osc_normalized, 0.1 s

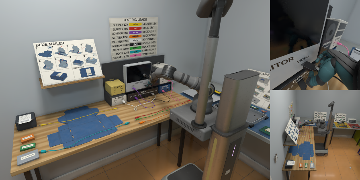R 631 66 129, 52 24 -82, 42 -91 0, 21, tips 14 16 91, 14 62 92, 5 37 62. Base. Camera -637 930 753, 80 -45 -40, -50 -87 -1

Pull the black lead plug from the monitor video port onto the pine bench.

[0.005, 0.006, -0.011, 0.000, 0.000, 0.000, 0.48, 0.000, 0.000, 0.000, 0.000, 0.000, 0.000, 0.000, 0.000, 0.000, 0.000, 0.000, 0.000]
